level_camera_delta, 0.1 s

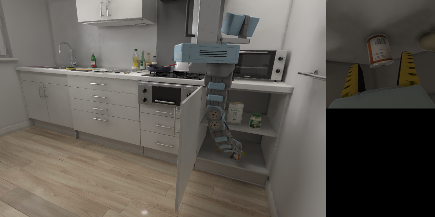R 717 845 1427, 41 65 64, -84 0 54, 92. Base. Camera 920, 1 29 96, 100 -2 0

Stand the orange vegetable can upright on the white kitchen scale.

R511517516499500500500 B500500500
